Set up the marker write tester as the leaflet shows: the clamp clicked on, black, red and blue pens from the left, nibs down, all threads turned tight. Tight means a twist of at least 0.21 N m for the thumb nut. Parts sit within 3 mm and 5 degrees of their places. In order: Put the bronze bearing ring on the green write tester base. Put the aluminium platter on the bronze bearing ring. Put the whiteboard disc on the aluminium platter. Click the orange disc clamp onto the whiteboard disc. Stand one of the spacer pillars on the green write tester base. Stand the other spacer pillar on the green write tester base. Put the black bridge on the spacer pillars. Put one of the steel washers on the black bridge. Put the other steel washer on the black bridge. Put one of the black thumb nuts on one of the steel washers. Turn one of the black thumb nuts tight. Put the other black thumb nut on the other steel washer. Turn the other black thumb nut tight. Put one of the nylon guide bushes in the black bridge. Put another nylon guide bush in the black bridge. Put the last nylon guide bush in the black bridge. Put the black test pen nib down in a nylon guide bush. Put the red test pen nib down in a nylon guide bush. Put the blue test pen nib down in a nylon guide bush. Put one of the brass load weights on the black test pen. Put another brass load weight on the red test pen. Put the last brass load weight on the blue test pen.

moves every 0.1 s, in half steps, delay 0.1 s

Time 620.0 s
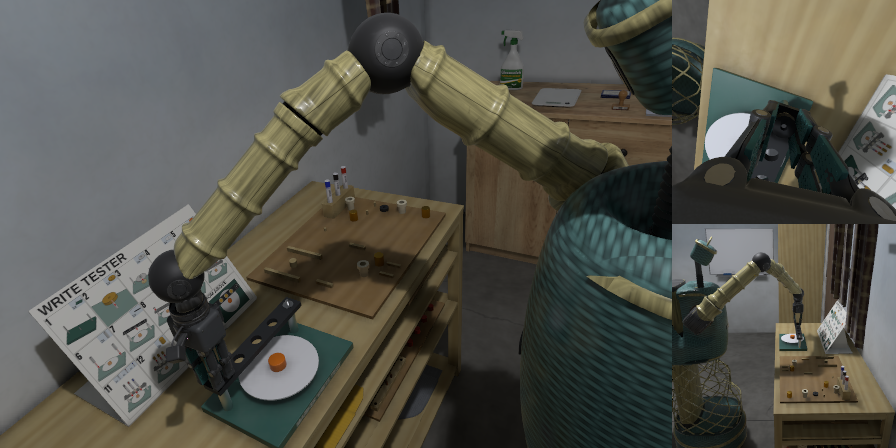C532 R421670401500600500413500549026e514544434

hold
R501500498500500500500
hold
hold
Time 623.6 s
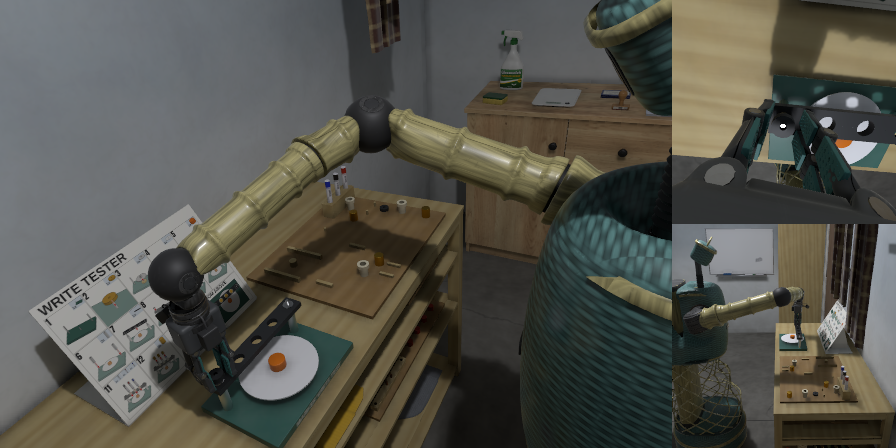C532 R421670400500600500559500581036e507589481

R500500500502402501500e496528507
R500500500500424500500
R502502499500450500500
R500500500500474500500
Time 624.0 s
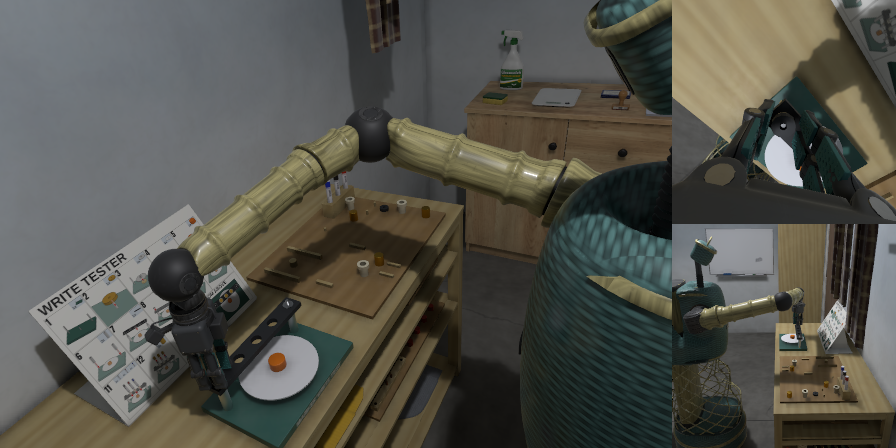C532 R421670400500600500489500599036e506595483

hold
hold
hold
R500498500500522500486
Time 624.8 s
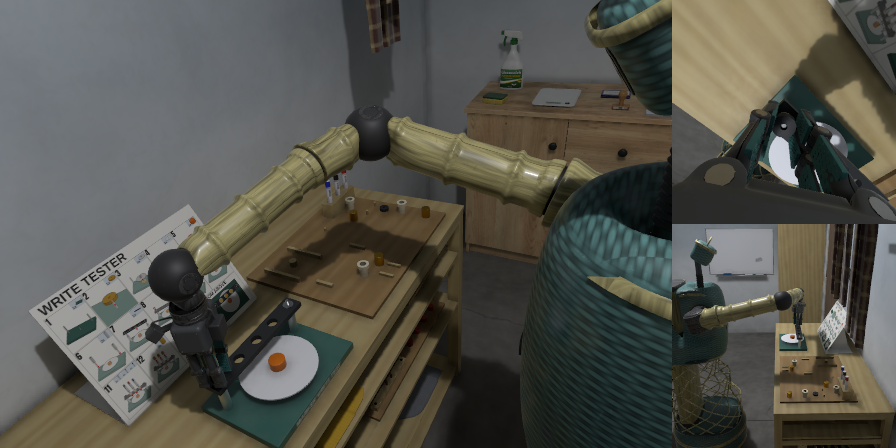C532 R421670400500600500523500597026e507591482

R500500500500604500495
R500500500500604500500e503470488
R500500500502602499500e502474486
R500500500501604498500
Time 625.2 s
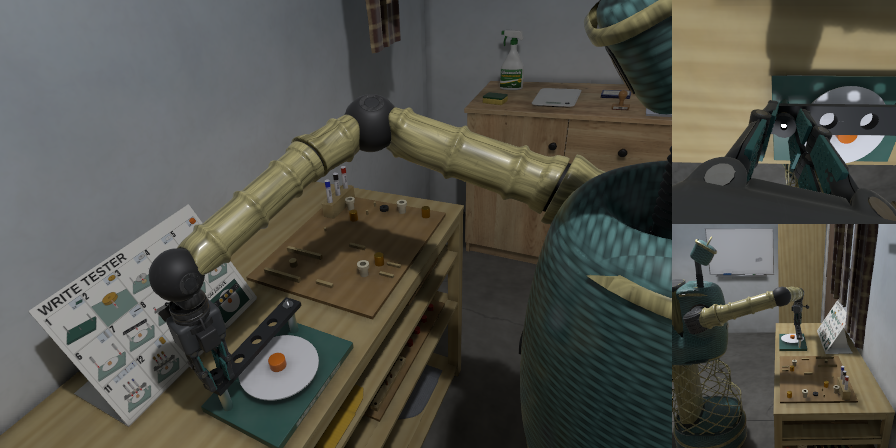C532 R421670400500600500585500553026e507586480

R500500500500604500500e502468484
R500500500502604501500
R500500500501604498500e503466480
R500500500501604498500e503470480
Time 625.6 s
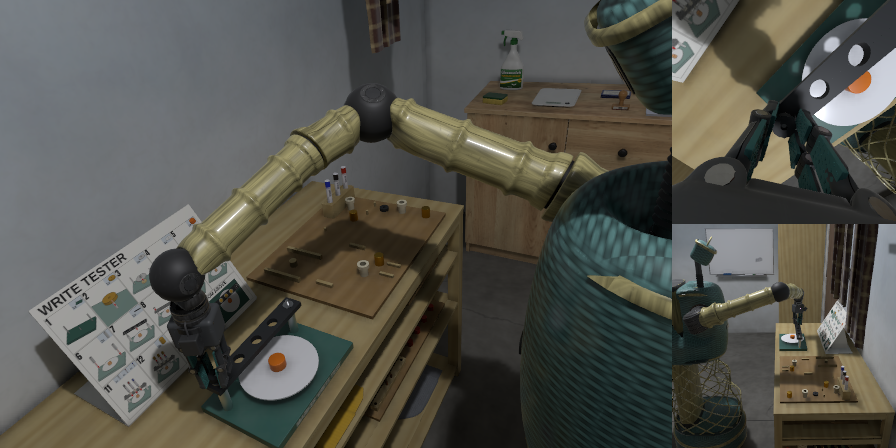C532 R421670400500600500598500478025e508578476

R500500500501602498500
R501498498500602500500e503464474
R499498498501604498500
R499498498501604498500e502462468
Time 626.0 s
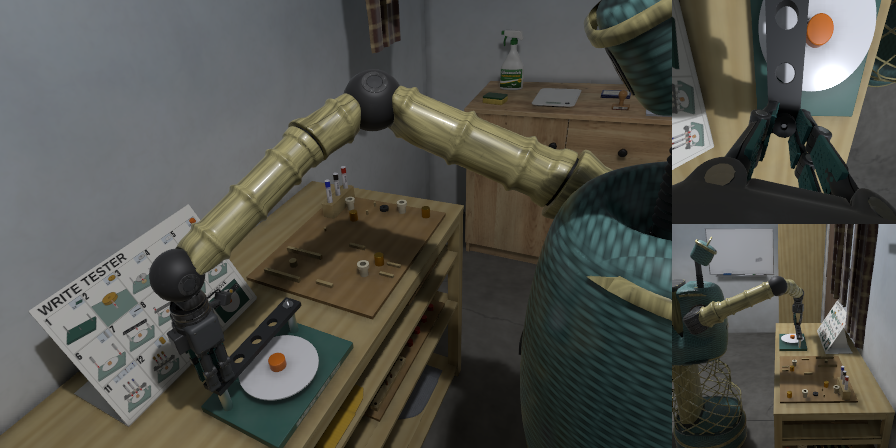C532 R421670400500600500554500416025e509571471

R499498498500604500500
R499498498500602500500e505460466
R499498498500602500500e505462464
R499498498500604500500
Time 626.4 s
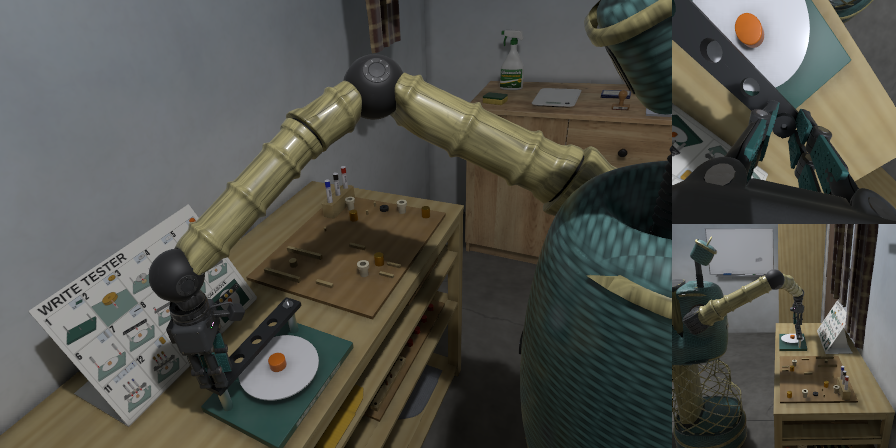C532 R421670400500600499479500402025e510562464

R499498498502604501500e506460452
R499498496502602501500
R499498496500604500500
R499498496500604500500e506462444
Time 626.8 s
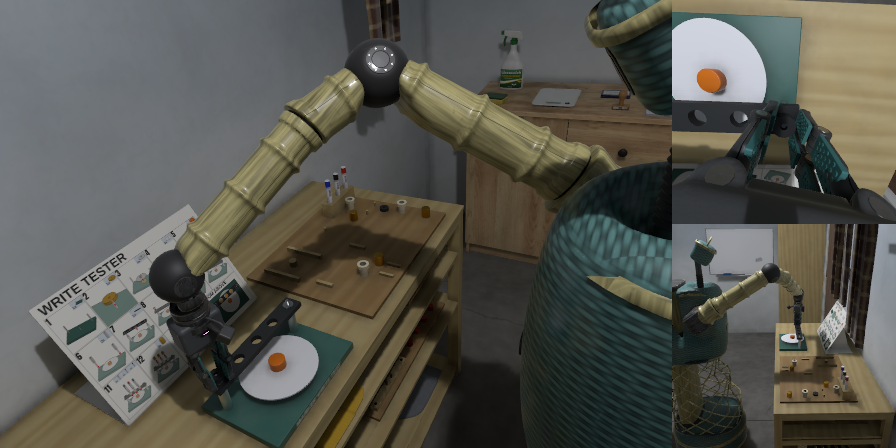C532 R421670400500600500416500445025e512553453

R499498496500602500500
R499498496500602500500e506468439
R499500496500598500500
R499500496500576500500
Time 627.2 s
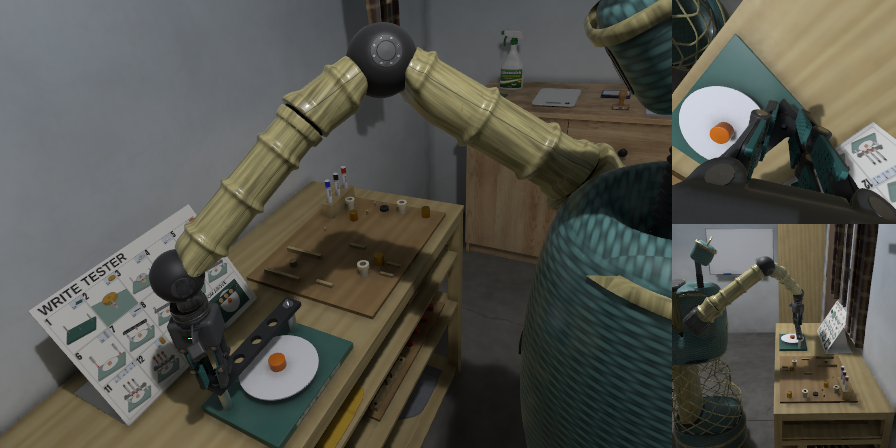C532 R421670401500600500401500510025e513548444

R499500496500550500500
R499498496500524500500
hold
hold
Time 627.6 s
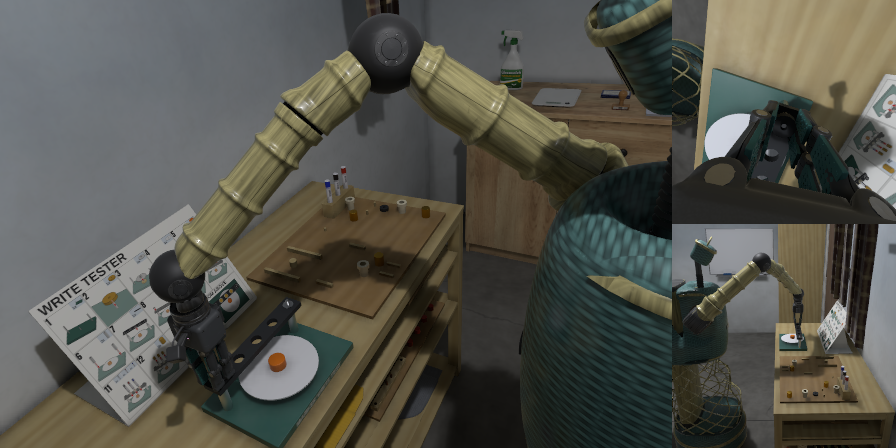C532 R421670401500600500413500550025e514544435

R500500500500500500500
hold
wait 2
R499500496500476500510
R500498494500450500500
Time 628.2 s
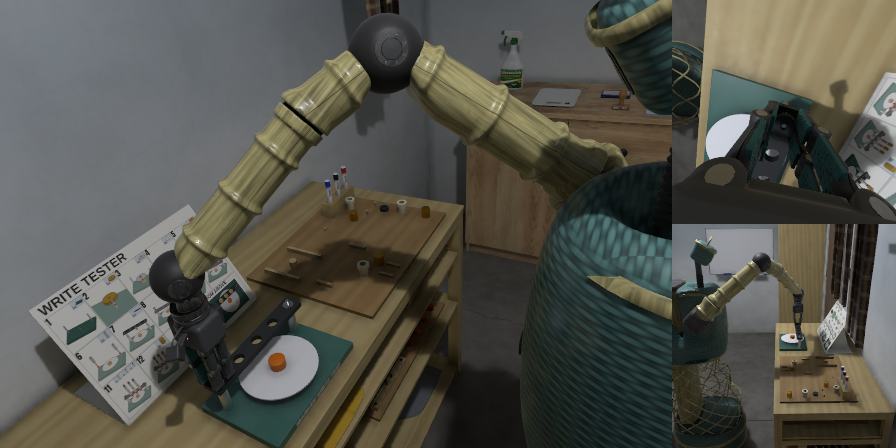C532 R421670401500600500412500548025e514545436

R500498494500424500500e493522550
R500500500500406500500
R499502504500398500500e493536566
R499500502500398500500
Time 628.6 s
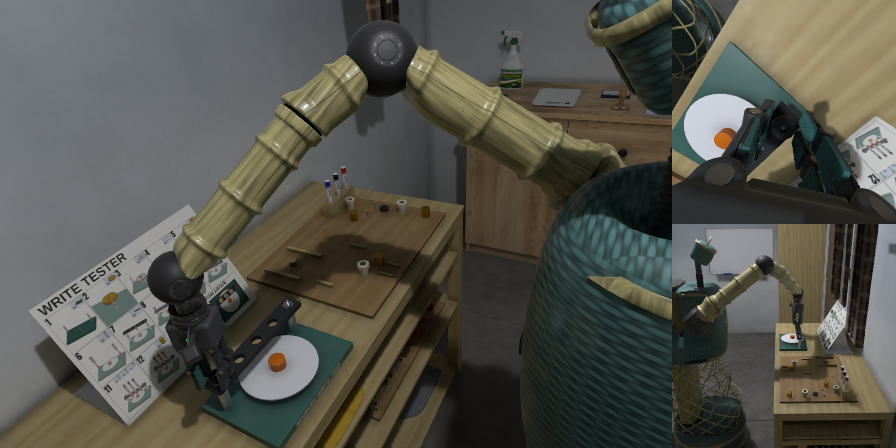C532 R421670400500600500400500500036e513548444

R500500500500396500500e493538558
R500500500500398500500
R502502501500398500500e493542552
R502500501500396500500
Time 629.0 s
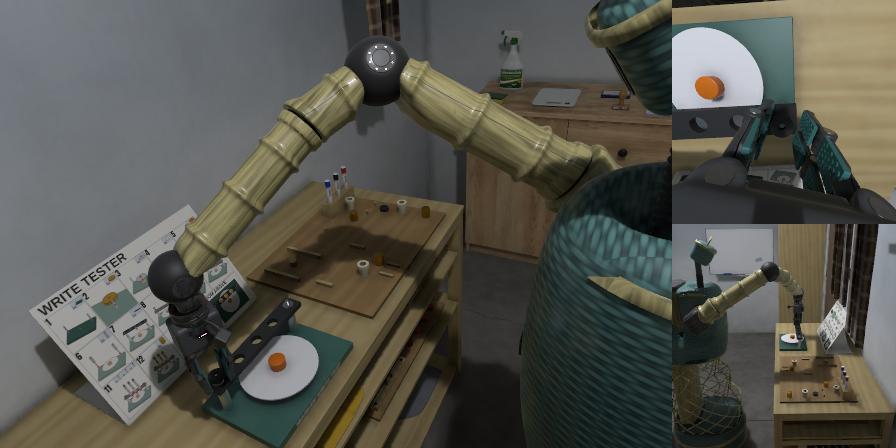C532 R421670400500600500429500430036e511556456

R499500502500398500500e494542546
R500500500500398500500
R500502500500398500500e494542538
R500500500500396500500
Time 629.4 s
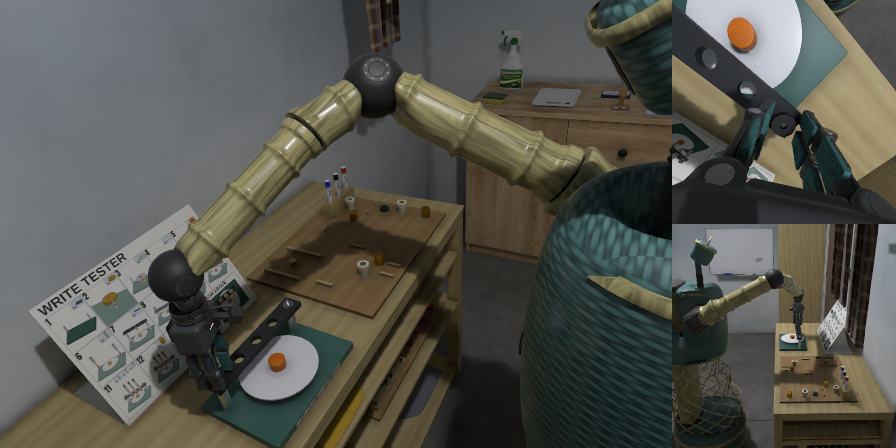C532 R421670400500600500509500400036e509568468

R500500500500396500500e496540532
R501500498500398500500
R500502500500398500500e495538526
R500500500499398502500e497538526
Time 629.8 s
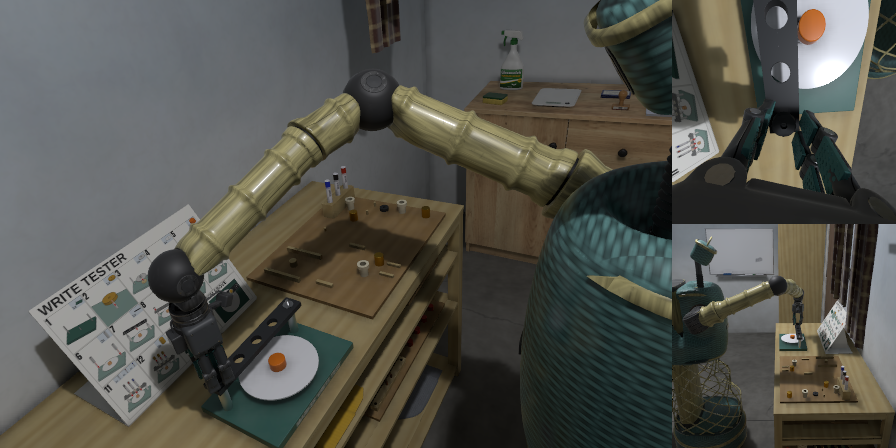C532 R421670400500600500570500428036e508574473

R502500501499396502500
R502500501500396500500e495534517
R500500500500396500500e493538517
R500502500500396500500e496534515
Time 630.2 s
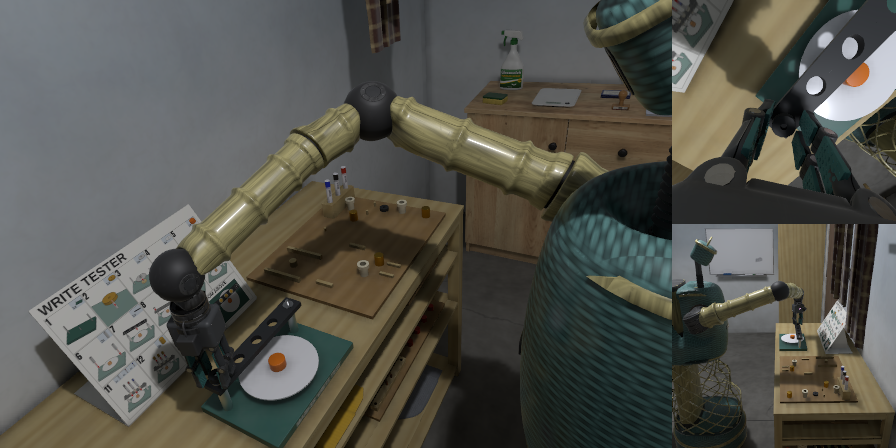C532 R421670400500600500600500498036e508581478

R500500500500396500500e496532514
R500498500500398500500
R500502500499398502500e497528512
R500500500499396502500e497530512
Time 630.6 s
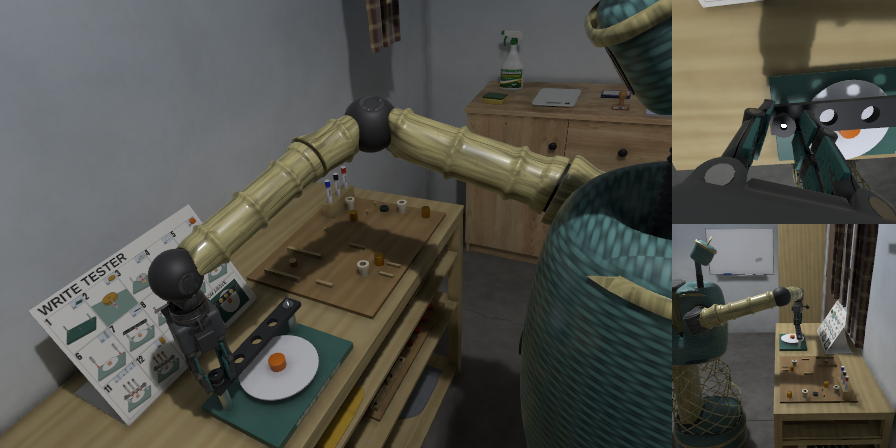C532 R421670400501600500573500569036e507588481

R502502501500396500500e497530510
R500500500502402501500
R501500498500424500500e498518506
R501498498500450500500
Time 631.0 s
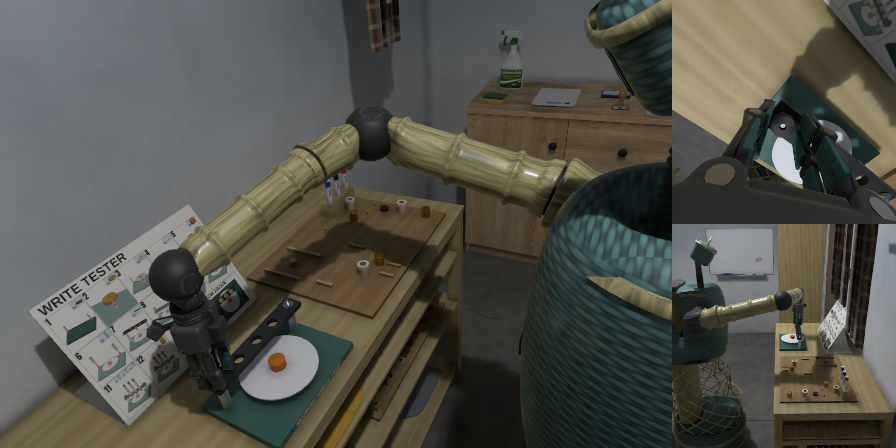C532 R421670400500600500504500600036e506594483

R499500502500474500500
R500500500
hold
hold
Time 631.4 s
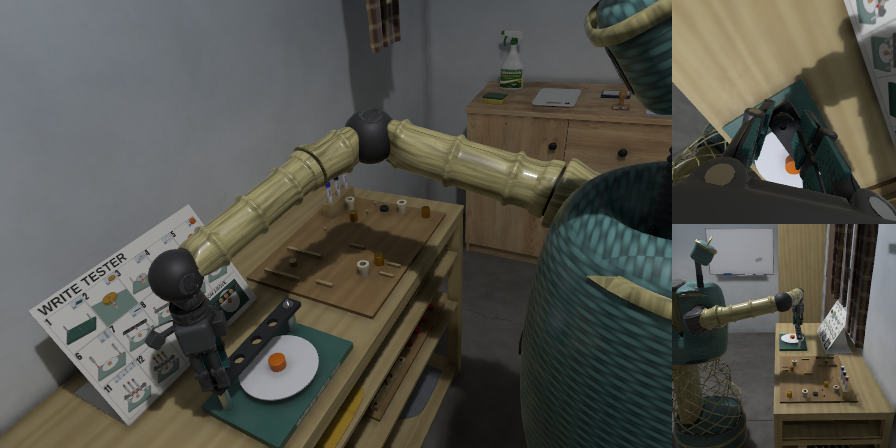C532 R421670400500600500480500598036e506595483

R500500500500524500487
R500500500500548500500e501492498
R500498500500574500500e501488496
R500500500500594500500e503480495
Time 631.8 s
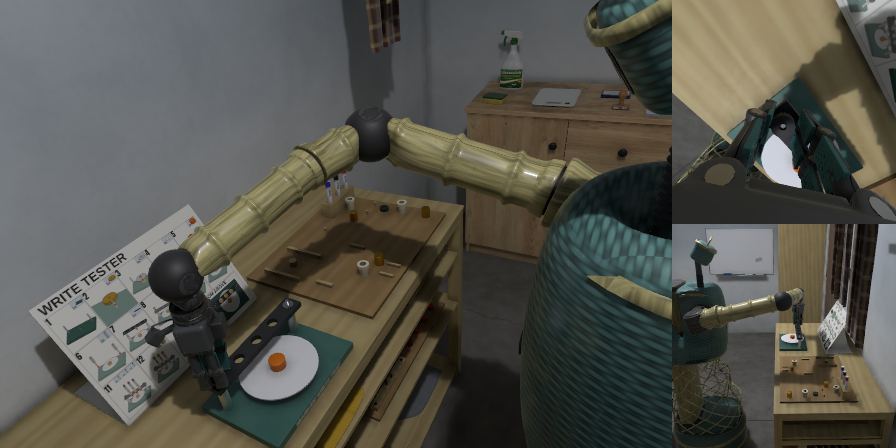C532 R421670400500600500505500600028e506593483

R500500500500602500492e502476492
R500500500500604500500
R500500500500602500500e503474490
R500498500500604500500
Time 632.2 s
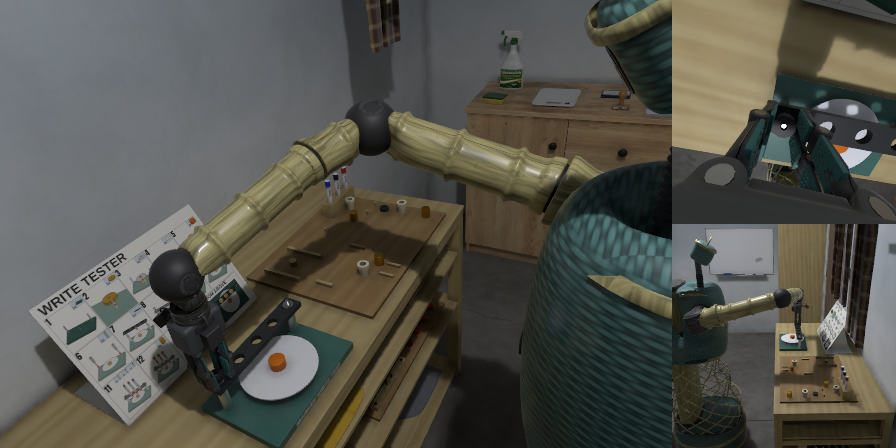C532 R421670400500600500573500569027e507588481

R500498500501604498500e502470484
R500498500501602498500e500472484
R500498500501604498500
R501498498501604498500e501466480
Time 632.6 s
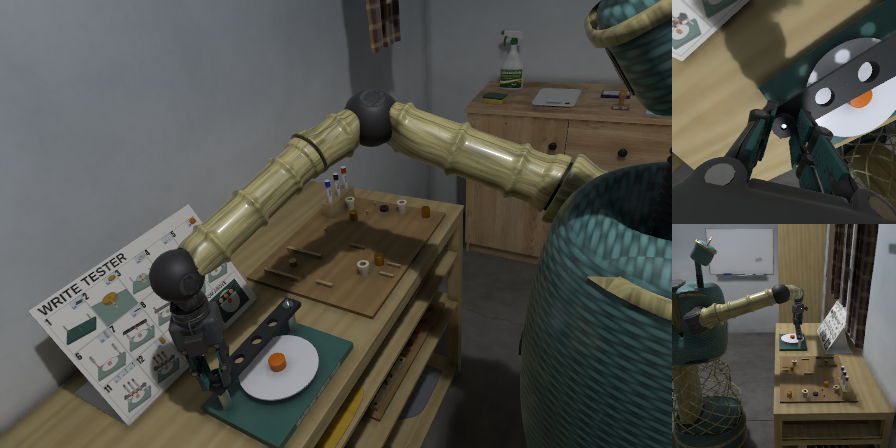C532 R421670400500600499600500508027e508583479

R501498498502604499500
R499498498501602498500e502466476
R499498498500602500500e504468478
R499498498500604500500
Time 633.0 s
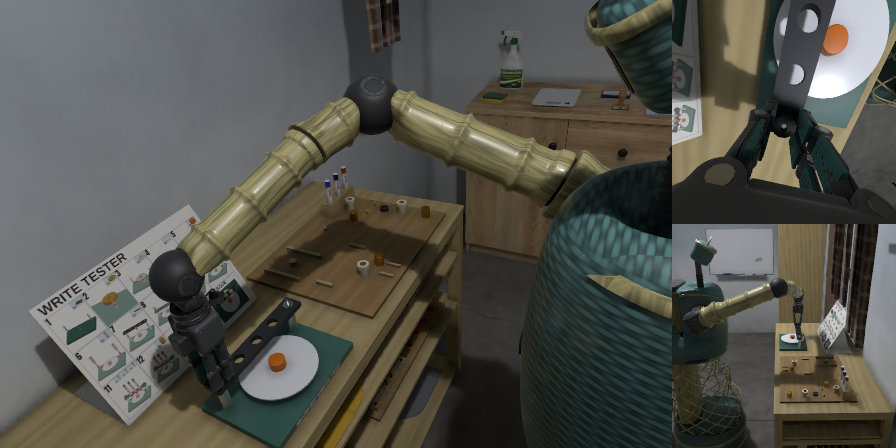C532 R421670400500600500570500428027e508574473

R499498498500604500500e506460470
R499498498500602500500
R499498498500604500500e505462466
R499498498500604500500
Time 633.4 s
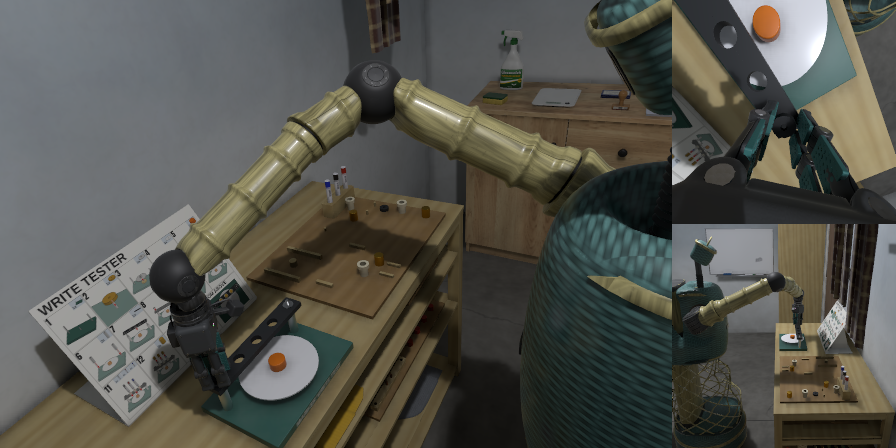C532 R421670400500600500509500400027e509567468

R499498498500604500500e505460458
R499498496500604500500
R499498496500602500500e504462452
R499498496500602500500
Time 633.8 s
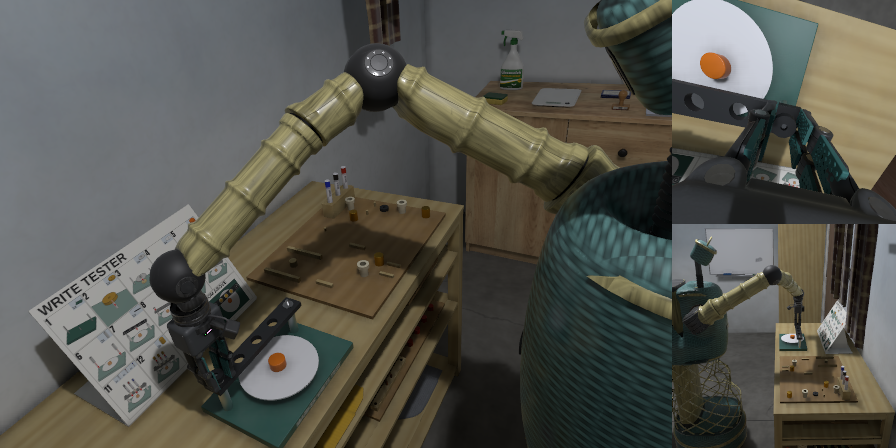C532 R421671400500600500436500423027e511558459

R499498496500604500500e506462444
R499498496501604498500
R499498496500602500500e506466437
R500498494500598500500
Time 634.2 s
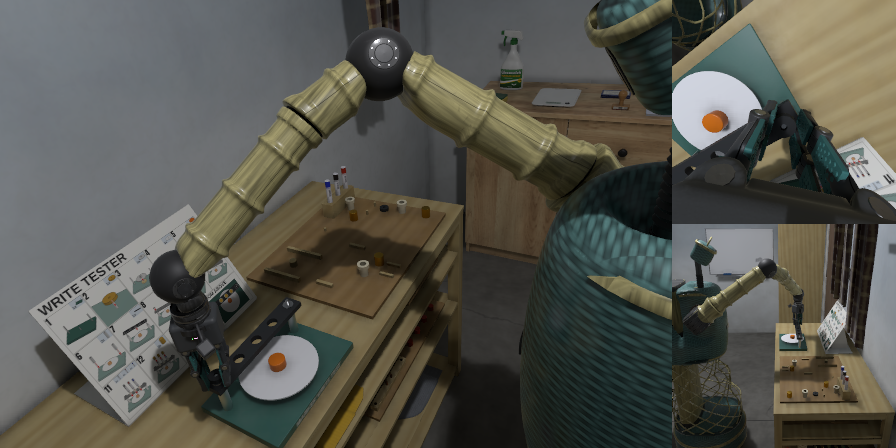C532 R421671401500600500400500500027e513549445

R500498494500576500500
R500498494500552500500e503486466
R499498496500526500500
hold
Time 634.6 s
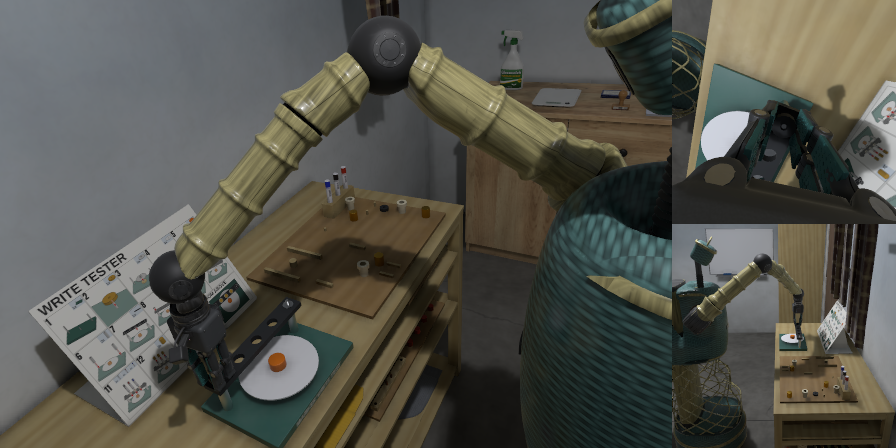C532 R421671401500600500412500547027e513545437

hold
R501500498500500500500
hold
hold
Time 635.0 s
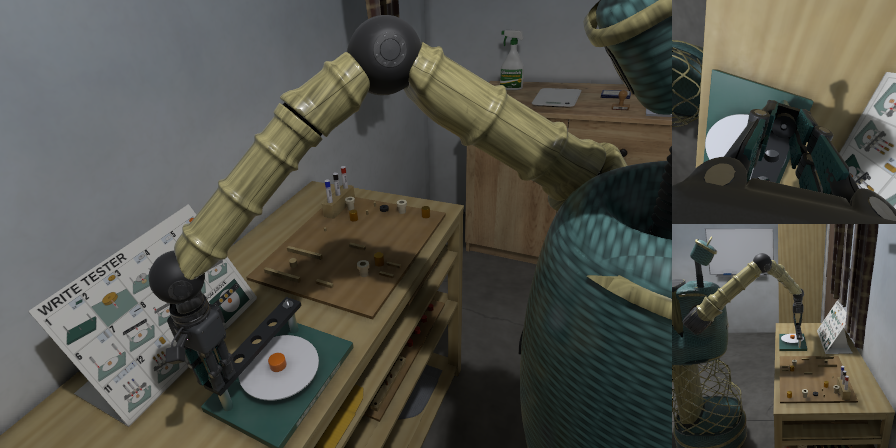C532 R421671401500600500414500551027e513545437

hold
R500500500500500500500
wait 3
R500500500500494500510
R501500498500474500508
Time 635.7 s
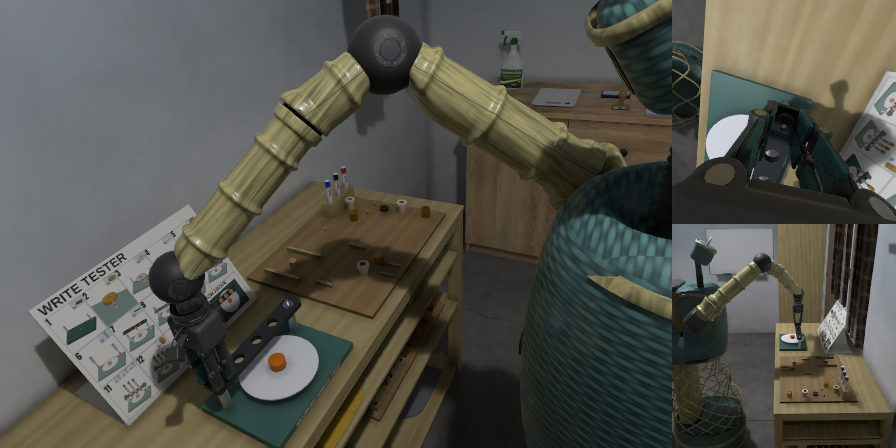C532 R421671401500600500414500550027e513545437

R499498496500452500500
R499498498500428500500e494522548
R501500498500410500500
R501502502500400500500e493534564
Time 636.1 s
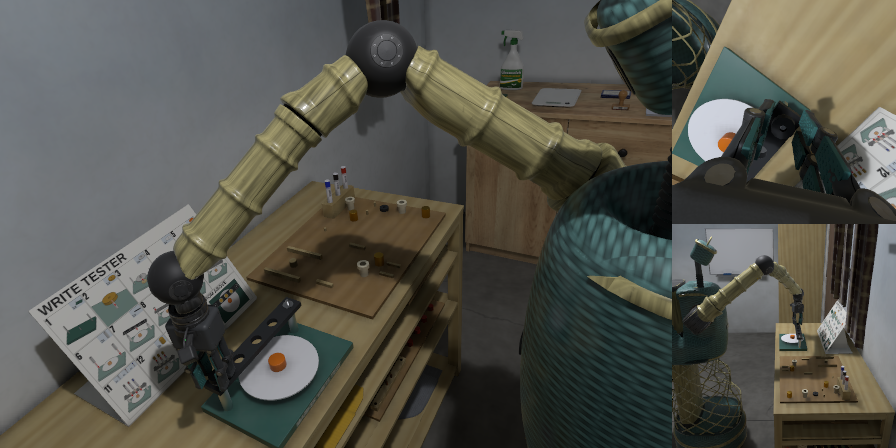C532 R421670400500600500400500510036e513548442

R500500500500398500500
R500500500500398500500e493540558
R500500500500398500500
R499500502500400500500e495540550
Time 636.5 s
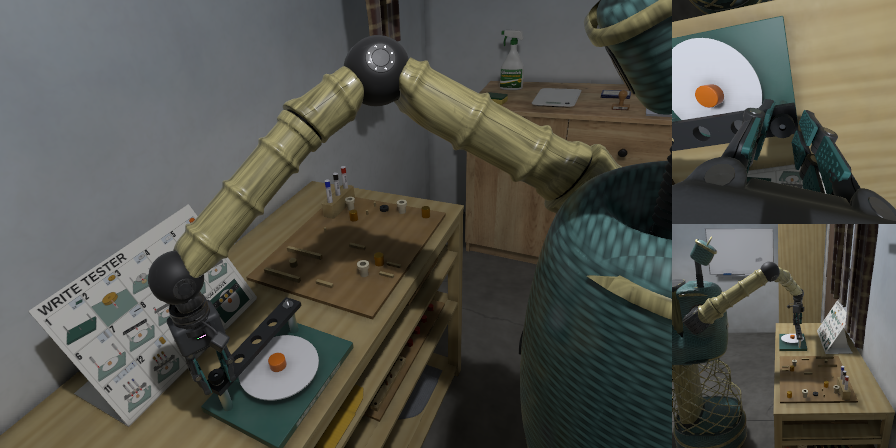C532 R421670400500600500428500431036e511557458

R500500500500398500500
R500500500500398500500e493542542
R500500500500398500500
R500500500500398500500e495542536
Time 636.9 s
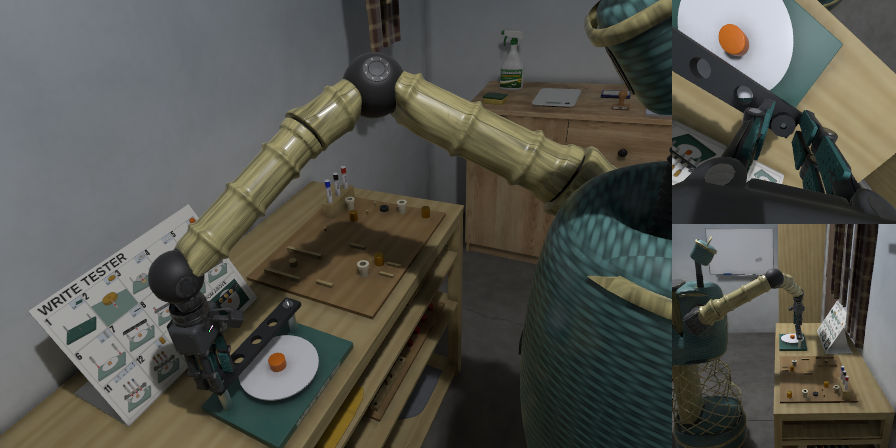C532 R421670400500600500497500400036e509566467

R500500500500398500500
R500500500500398500500e496540532
R500500500500400500500
R502502501500398500500e495538526
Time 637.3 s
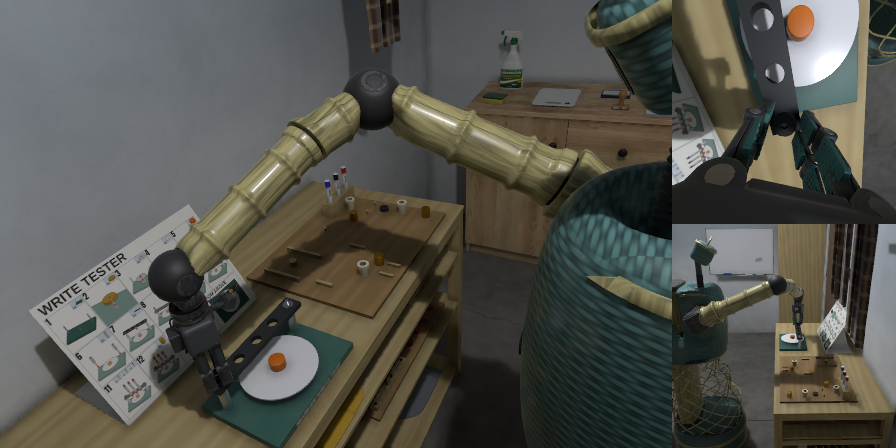C532 R421670400500600500567500426036e508574473

R500500500500398500500
R500502500500398500500e496538522
R500500500499398502500
R502500501499398502500e497532518
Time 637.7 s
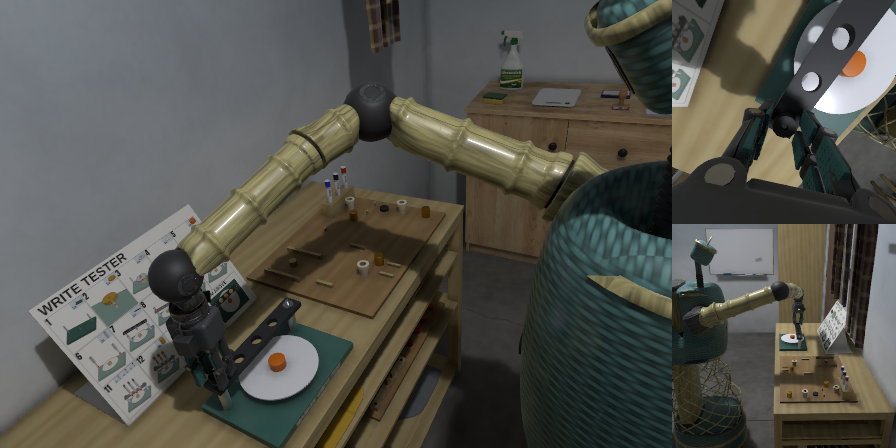C532 R421670400500600500600500494036e507582478

R502500501500400500500
R501502498500398500500e495532511
R499500498500398500500e497530512
R500500500500398500500e497530512
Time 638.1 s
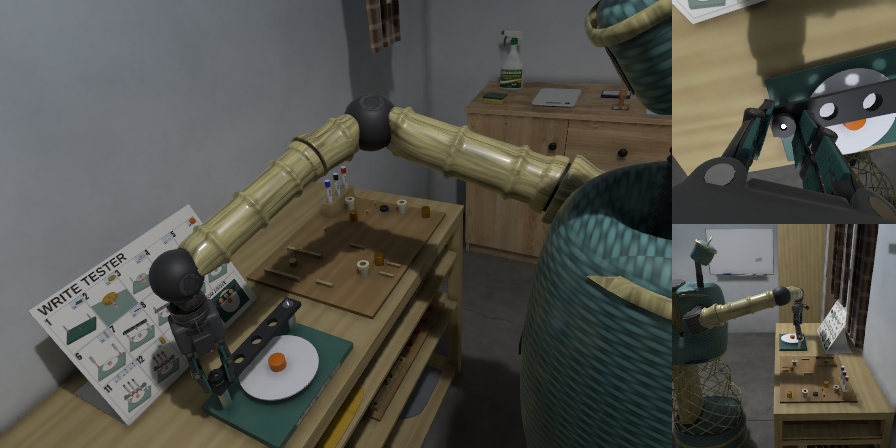C532 R421670400500600500582500557036e507587480

R500498500499398502500e497530512
R502502501500398500500
R500500500502404501500e500522508
R500500500500426500500
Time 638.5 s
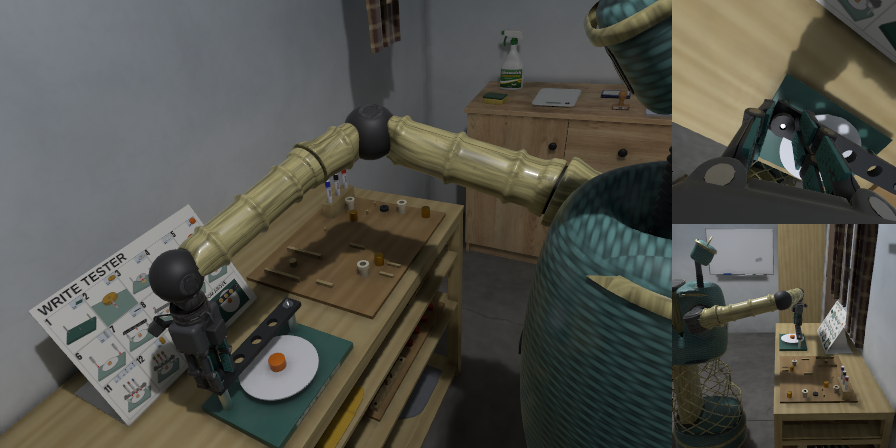C532 R421670400500600500512500599036e506594483

R500500500500450500500
R500500500500474500500
hold
hold
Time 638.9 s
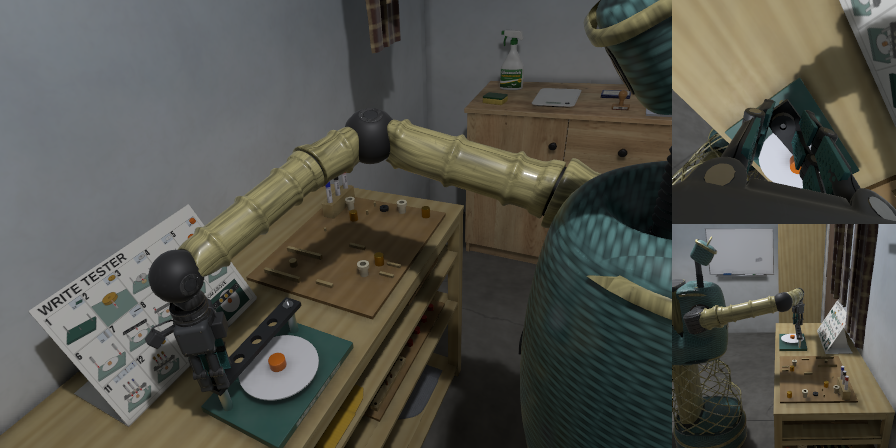C532 R421670400500600500487500599036e506595483

hold
R500498500500524500465e502496501
R500498500500548500500
R500500500500572500500e501486496
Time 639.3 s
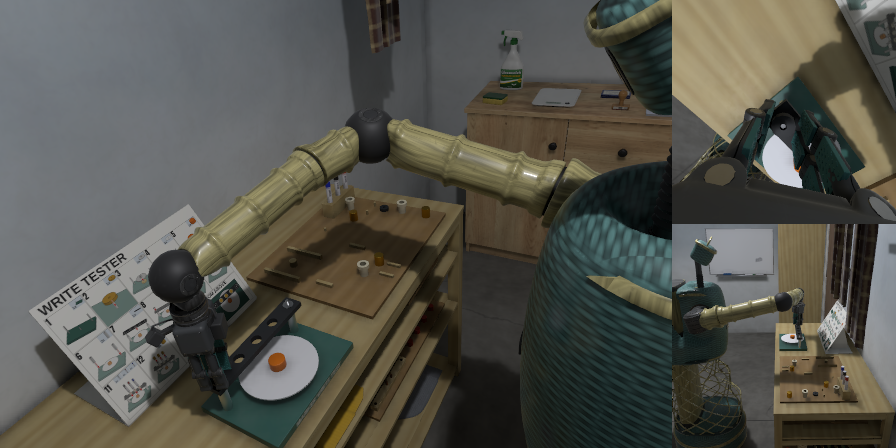C532 R421670400500600500505500600026e506594483

R500500500500592500500e503482497
R500500500500602500500e502476492
R500500500502604501500e503474490
R500500500502604501500
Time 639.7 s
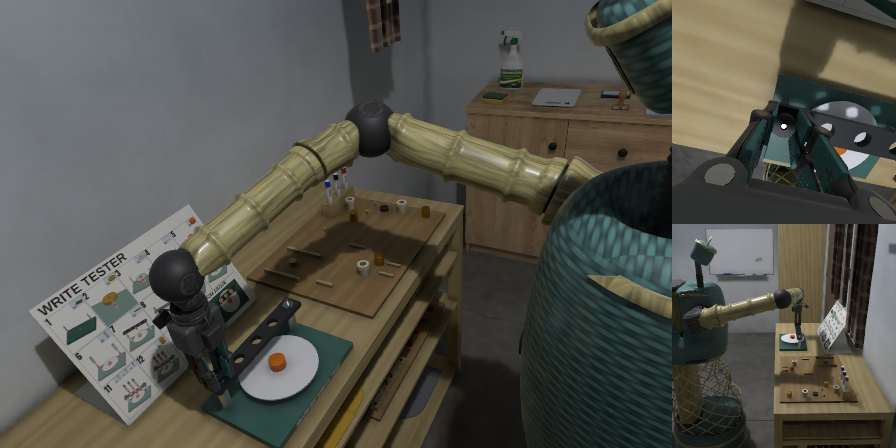C532 R421670400500600500570500571025e507590481

R500500500501602498500e502470486
R500500500501602498500e502472486
R500500500501602498500e502470484
R500500500501602498500e503468482
